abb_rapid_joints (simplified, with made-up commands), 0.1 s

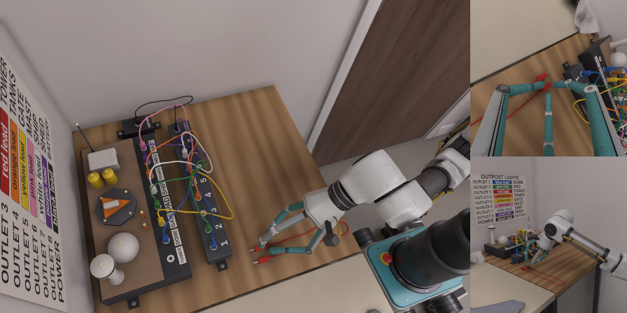R joints 1 -4 -17 114 -13 -78 72, 578 -135 37, 63 2 -78, 41 -86 31, 20, tips 0 -17 200, 14 8 200, -14 8 200. Torso joints 423. Base. Camera 756 39 802, -20 -47 -86, -95 32 5
MoveAbsJ [1.5,-4.3,-16.8,113.9,-12.7,-77.8,72.5], v10, fine, tool0;
g_MoveTo 20.2;
Set_thumb [0.0,-16.8,199.7];
Set_index [14.2,8.0,199.6];
Set_middle [-14.2,8.2,199.7];
Set_torso [422.6];
Set_base [0.0,0.0,0.0];

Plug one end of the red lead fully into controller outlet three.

MoveAbsJ [1.1,-3.9,-16.4,112.0,-12.5,-74.9,72.7], v80, fine, tool0;
g_MoveTo 20.7;
Set_thumb [0.0,-16.7,200.1];
Set_index [14.5,8.1,199.7];
Set_middle [-14.2,8.2,199.6];
Set_base [0.1,0.0,0.0];
